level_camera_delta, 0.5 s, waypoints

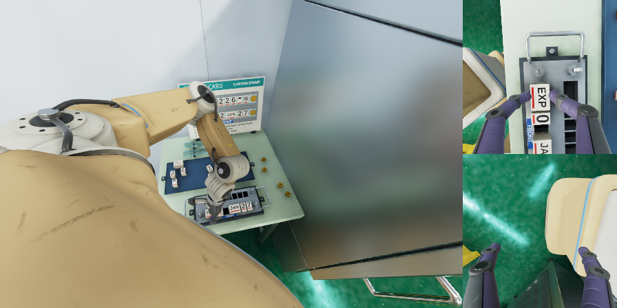R 210 927 -296, 0 100 0, -73 0 68, 126, tips 0 -74 146, 0 74 147. L -84 633 217, -21 98 0, -19 -4 98, 27, tips 0 22 146, 0 -21 146. Base. Head 43 50. Camera 1523, 0 77 64, 100 0 0

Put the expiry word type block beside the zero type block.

R500500500t500500500i500500500 L506484510501500499506t500503500i500497500 B500500500
